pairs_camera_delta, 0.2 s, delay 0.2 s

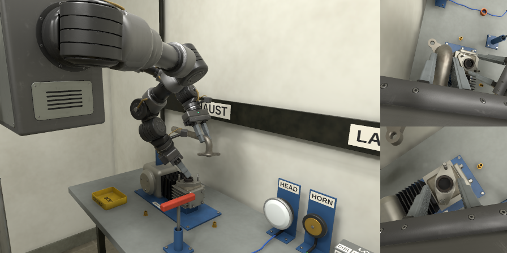R -19 169 1026, 54 76 37, 34 21 -92, 51. L 60 49 1094, 36 90 -25, -77 13 -63, 27. Camera 561, 1 -98 -22

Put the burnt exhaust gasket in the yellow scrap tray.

R: position x=+13 y=+18 z=+9 rotation rx=+0.1 ry=+0.0 rz=+0.0 | L: position x=+0 y=-1 z=+0 rotation rx=+0.2 ry=-0.1 rz=+0.1 grip=-27
